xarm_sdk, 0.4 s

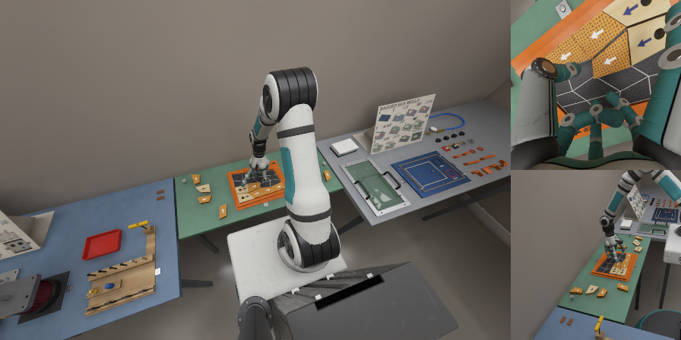R 476 -8 64, -24 3 -97, 97 10 -24, 49, tips 0 -47 147, 111 -36 130, 15 20 147, -14 20 147, 20 7 93. Base. Camera 10 166 867, 53 -17 -83, -30 -95 0
arm.set_servo_cartesian([475.7, -7.8, 64.3, -166.2, -3.2, 95.2])
arm.set_gripper_position(261)
arm.move_thumb(0.0, -47.4, 146.8)
arm.move_index(110.6, -36.2, 129.9)
arm.move_middle(14.6, 20.2, 146.7)
arm.move_ring(-14.3, 19.9, 146.7)
arm.move_little(19.9, 6.7, 93.3)
base.move(0.0, 0.0, 0.0)

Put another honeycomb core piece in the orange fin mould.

arm.set_servo_cartesian([518.8, -114.4, 64.9, -173.4, -6.4, 127.4])
arm.set_gripper_position(260)
arm.move_thumb(0.0, -47.2, 146.8)
arm.move_index(111.3, -36.5, 129.2)
arm.move_middle(14.8, 20.2, 146.7)
arm.move_ring(-14.1, 19.7, 146.5)
arm.move_little(20.0, 6.7, 93.2)
